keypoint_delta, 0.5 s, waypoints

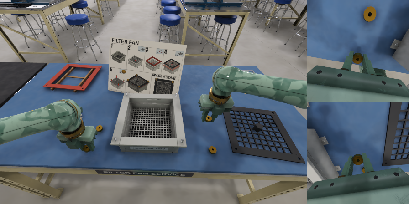R 236 468 352, 0 100 -1, 100 0 -3, 27. L -260 510 240, 0 100 -1, 100 0 -4, 27. Base. Head 0 46. Camera 551, 0 72 69, 100 0 0

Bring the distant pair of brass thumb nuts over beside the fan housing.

R500568500478500500522500499 L499529499524499501480500503
